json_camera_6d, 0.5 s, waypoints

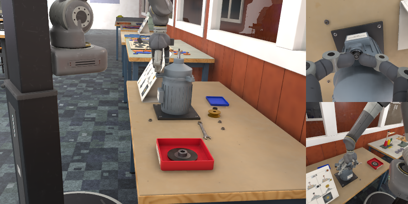R 26 -145 1369, -3 95 31, 13 -31 94, 6, tips 0 -17 158, 30 111 168, 0 13 161, -30 109 168. Base. Camera 488, 4 -95 -31
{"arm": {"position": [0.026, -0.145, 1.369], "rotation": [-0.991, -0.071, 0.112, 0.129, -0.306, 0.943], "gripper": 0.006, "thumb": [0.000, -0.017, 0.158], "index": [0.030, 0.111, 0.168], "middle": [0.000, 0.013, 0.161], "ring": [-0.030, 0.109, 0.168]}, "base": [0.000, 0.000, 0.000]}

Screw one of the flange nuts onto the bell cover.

{"arm": {"position": [0.025, -0.144, 1.369], "rotation": [-0.980, 0.027, -0.195, -0.194, -0.312, 0.930], "gripper": 0.008, "thumb": [0.000, -0.017, 0.158], "index": [0.030, 0.118, 0.162], "middle": [0.000, 0.013, 0.160], "ring": [-0.030, 0.118, 0.162]}, "base": [0.000, 0.000, 0.000]}
